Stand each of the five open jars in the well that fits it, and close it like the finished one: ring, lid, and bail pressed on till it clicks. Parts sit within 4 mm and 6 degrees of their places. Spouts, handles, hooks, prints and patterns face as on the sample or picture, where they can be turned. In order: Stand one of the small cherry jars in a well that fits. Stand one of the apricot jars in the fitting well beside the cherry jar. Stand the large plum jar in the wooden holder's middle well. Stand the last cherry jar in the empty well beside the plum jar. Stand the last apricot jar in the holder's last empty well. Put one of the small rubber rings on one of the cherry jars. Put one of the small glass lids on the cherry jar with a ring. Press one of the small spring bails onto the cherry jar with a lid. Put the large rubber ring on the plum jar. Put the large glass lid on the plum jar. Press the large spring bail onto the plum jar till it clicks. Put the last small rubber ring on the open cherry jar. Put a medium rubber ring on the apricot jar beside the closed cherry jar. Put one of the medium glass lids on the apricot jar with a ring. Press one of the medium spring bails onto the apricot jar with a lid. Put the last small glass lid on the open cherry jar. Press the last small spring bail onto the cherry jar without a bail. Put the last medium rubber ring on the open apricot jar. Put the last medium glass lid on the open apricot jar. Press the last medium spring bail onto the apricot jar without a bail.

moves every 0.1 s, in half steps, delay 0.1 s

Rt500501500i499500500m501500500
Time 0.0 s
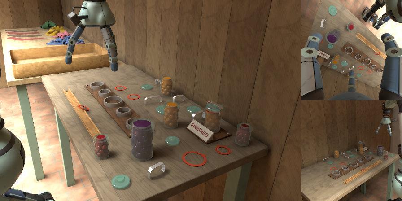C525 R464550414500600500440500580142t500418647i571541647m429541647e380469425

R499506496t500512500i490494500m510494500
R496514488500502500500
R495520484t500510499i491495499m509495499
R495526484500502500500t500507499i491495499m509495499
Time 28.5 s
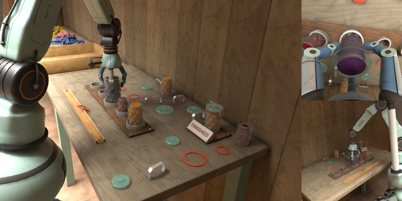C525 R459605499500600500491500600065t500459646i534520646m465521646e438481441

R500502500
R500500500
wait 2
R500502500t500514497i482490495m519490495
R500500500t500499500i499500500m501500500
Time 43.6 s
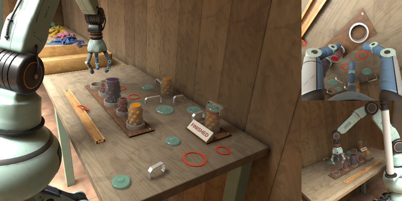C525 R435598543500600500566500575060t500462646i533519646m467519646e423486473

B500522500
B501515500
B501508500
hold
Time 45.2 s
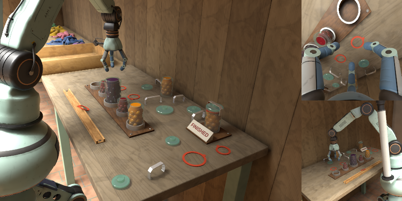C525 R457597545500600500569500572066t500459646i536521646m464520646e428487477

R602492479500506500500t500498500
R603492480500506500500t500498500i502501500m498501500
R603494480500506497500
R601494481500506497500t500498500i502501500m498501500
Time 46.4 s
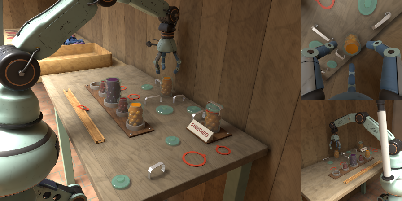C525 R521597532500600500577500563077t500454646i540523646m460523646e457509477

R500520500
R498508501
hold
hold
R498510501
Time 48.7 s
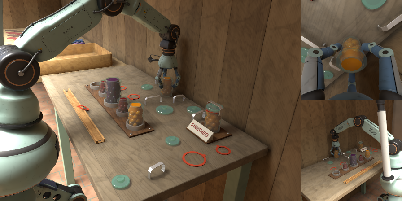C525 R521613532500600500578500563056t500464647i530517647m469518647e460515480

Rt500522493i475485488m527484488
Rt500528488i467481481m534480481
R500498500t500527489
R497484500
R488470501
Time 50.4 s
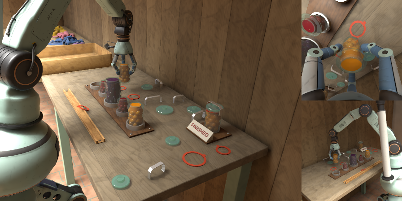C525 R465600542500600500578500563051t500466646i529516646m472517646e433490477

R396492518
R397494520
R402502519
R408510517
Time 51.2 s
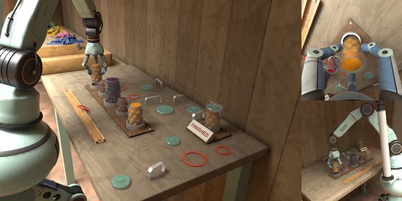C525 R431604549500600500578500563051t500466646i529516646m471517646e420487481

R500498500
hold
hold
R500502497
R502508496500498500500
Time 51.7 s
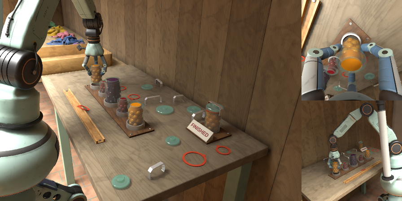C525 R431605549500600500578500563051t500466646i528516646m471517646e420488481

R502510496
R502512499
R500514500
R500514500
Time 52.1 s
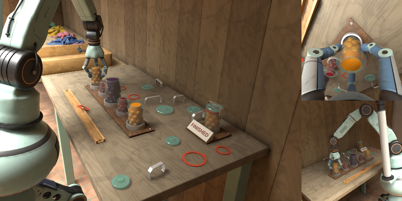C525 R432608548500600500577500564051t500466646i528516646m471517646e421489483

R500514500
R500514500
R499510498
R499506498
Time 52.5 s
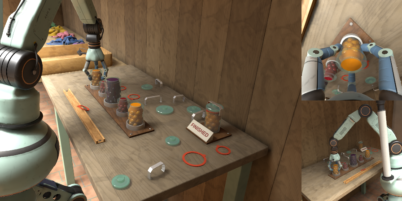C525 R432611548500600500577500564051t500466646i528516646m471517646e421490484

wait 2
R500502500t500520493i476485489m525484488
Rt500507498i491495497m509494497
R500500500t500499500i501500500m499500500
R499496498t500497500i502501500m497501500
R500488500t500495500i504502500m496502500
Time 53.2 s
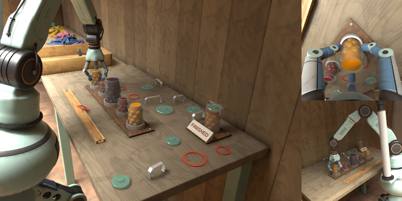C525 R432611548500600500577500563053t500465646i530517646m470518646e421490484

R500478500t500491500i508505500m492504500
R500468500t500493500
R500462500i505503500
R500448500m498501500
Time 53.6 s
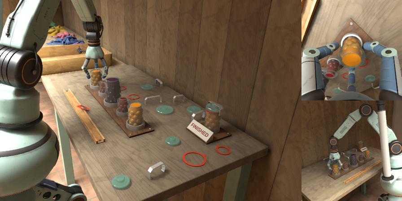C525 R431607548500600500577500563069t500457646i536521646m464521647e421488482

R502440499
R502448499
R500464500
R498484501
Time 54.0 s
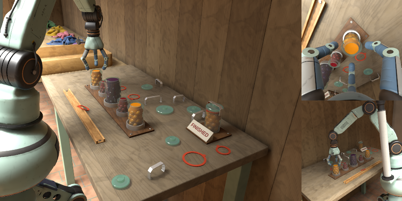C525 R432596548500600500577500563072t500456646i538522646m462522647e419484477

hold
R500500500
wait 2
Rt500495503i505503502m495503502
Rt500483504i515509503m485509503
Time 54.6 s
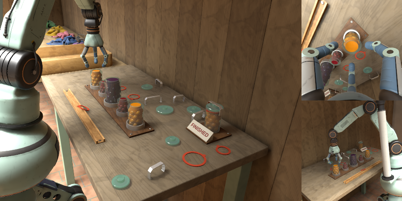C525 R432594548500600500577500564073t500456646i538522646m462522647e419484476

Rt500471502i526515502m474515502
Rt500472499i527516499m473515499
Rt500478497i519511497m481511497
Rt500488497
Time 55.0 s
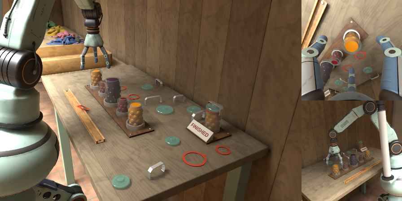C525 R432594548500600500577500564140t500422648i568539648m432539648e419484476

hold
Rt500499499
R502498499t500506500i496497500m505497500
R508488491t500514500i490494500m510494500
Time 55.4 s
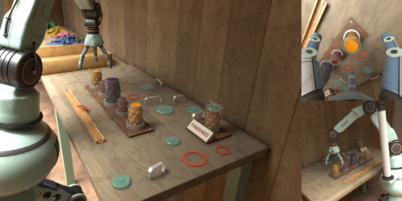C525 R432593548500600500577500564142t500419647i570540647m430540647e419484476

R520478480500502500500i490494500m509495499
R543474460t500510500i491495499m508495499
R563478440500504500500t500506500i491495499m508495499
R574486429t500505500i491495500m510494500
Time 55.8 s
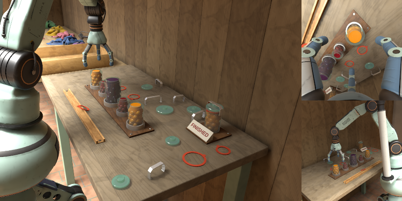C525 R438589542500600500578500563119t500433647i558533647m441534647e420481471

R579492425499504498500t500505500i490494500m510494500
R579498425497504500500t500506500i489494500m511494500
R579500425497504500500t500507500i490494500m510494500
R581500424499504498500t500508500i490494499m510494500
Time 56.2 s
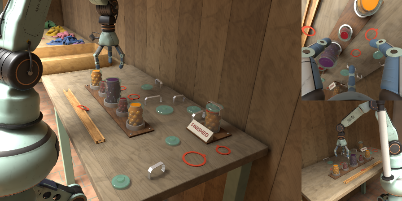C525 R455588525499600500580500560096t500439647i546527647m454527647e423478461

R581500424499504498500t500508500i490494495m510494495
R579502425499504498500t500509499i490494491m510494491
R579502425499504498500t500509500i488493488m512493487
R579500425499506498500t500511496i490494490m510494490
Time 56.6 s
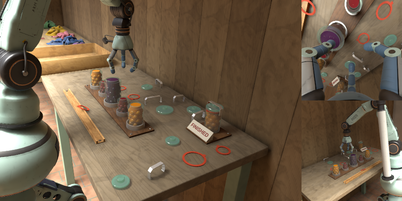C525 R473588509500600500582500558068t500450646i533519640m467519640e425476454

R579500425t500512492i490495495m510495495
R581502424499504498500t500512489i491495498m509495498
R581502424499506498500t500512490i495497500m505497500
R579500425497506500500t500510494i495497500m505497500
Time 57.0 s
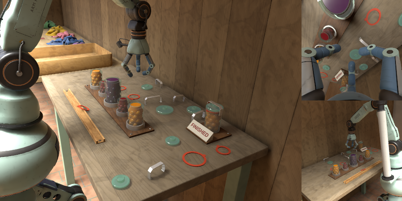C525 R490588493500600501584500555040t500465637i521512633m479512633e430477451

R579500425497504500500t500507497i496498500m504498500
R580502427499504498500t500505499
R579502425499506498500t500505500
R579500425499506498500t500505500m501499500
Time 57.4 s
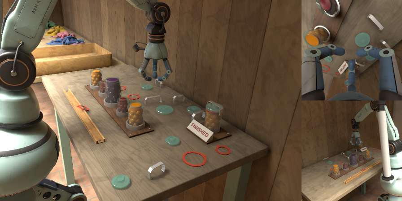C525 R507588476500600500586500552028t500474633i517510633m483510633e437479448

R579500425499504498500t500503499i498499499m502499499
R577502427500504500500t500504498i495497497m505497497
R581502424499506498500t500501499i499499499m501499499
R579502425499506498500t500503499i497498498m503498498
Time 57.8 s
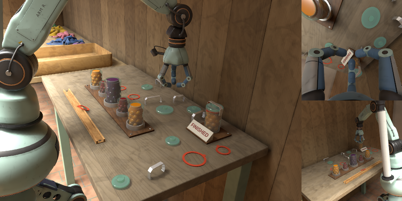C525 R524588459499600501587500548020t500479632i514508631m486508631e447485445

R577500427499504498500t500501501i503501502m497501502
R579500425499504498500
R581502424499504498500
R581504424499504498500
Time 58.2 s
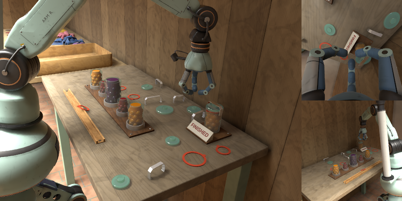C525 R544589441500600500589500545022t500481632i516509633m484509633e462495438

R580504427499504498500
R579508428499504498500
R574514429500504500500
R563524440
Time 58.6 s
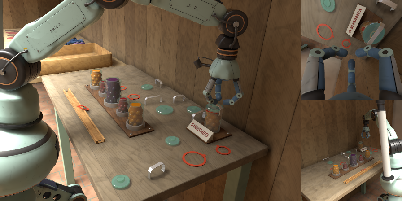C525 R559590427499600500590501543022t500481632i516509633m483509633e472506432

R544532459499502498500
R523542480
R508550494
R503554500
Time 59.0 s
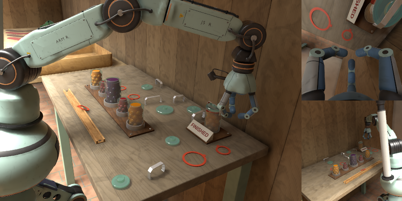C525 R567598419499600500591501542022t500481632i516509633m483509633e481521427

R500554500
R500556500
R500556500
R500556500
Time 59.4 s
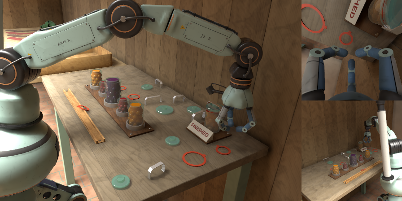C525 R567610419500600500591501542022t500481632i516509633m483509633e483525427

R500552500
R500546500
R501538502
R498524501
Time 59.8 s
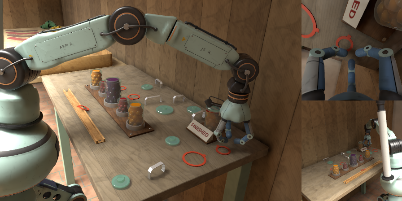C525 R567621419500600500591501542022t500481632i516509633m483509633e485529427

R500506500
hold
hold
R500508500502500499500
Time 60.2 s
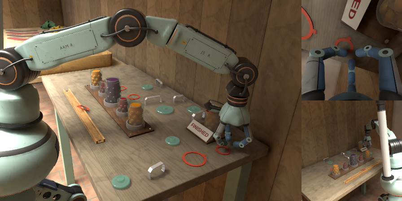C525 R567623419500600500591500542022t500481632i516509633m483509633e485530427

R503516500
R503520500
R502520499
R500516500
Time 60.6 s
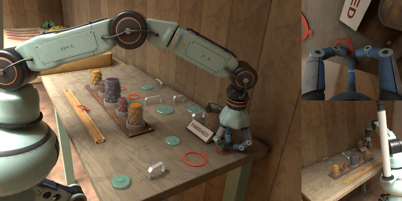C525 R567626419500600500591500542022t500481632i516509633m483509633e486532426

R500508500t500505500i495498500m505498500
R500504500
Rt500505500i495497500m505498500
R500502500t500504500i495497500m505497500
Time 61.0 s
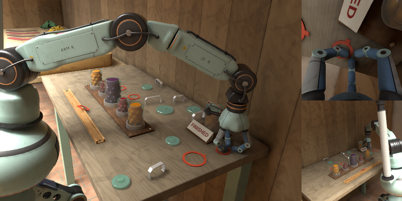C525 R567628419500600500591500542013t500485632i512507633m488507633e486533426

Rt500504500i495497500m505497500
Rt500504500i495497500m505497500
Rt500499500i499500500m505497500
Rt500502498i497498497m503498497
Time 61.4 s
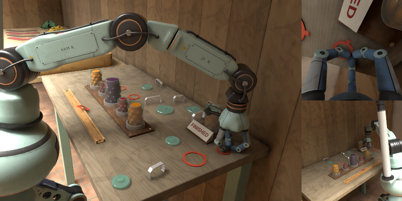C525 R567627419500600500591499542006t500488633i509505634m491505634e486533426

Rt500504496i495497495m504497495
R498500501t500504497i496497497m502498496
R500484500501498502500i497497498
R500462500500494500500m502497498
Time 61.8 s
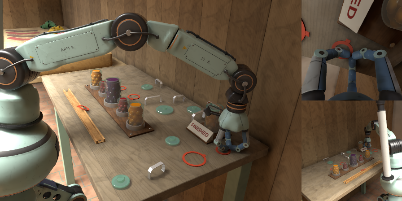C525 R567627419500600500591500542005t500487632i507506632m493506632e486533426

R500432500500486500500i498497498
R498408501500478500500
R491396504500472500500
R478400511500468500500
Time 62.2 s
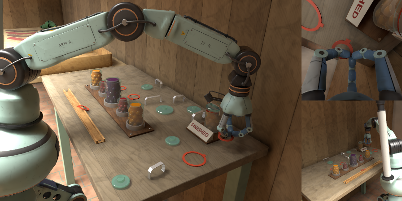C525 R566609420500600501583499555005t500487633i507506632m493505632e482523427

R456416528500466500500
R434438542498466501500i499496498m501496498
R420462550498464501500
R412484556501462502500
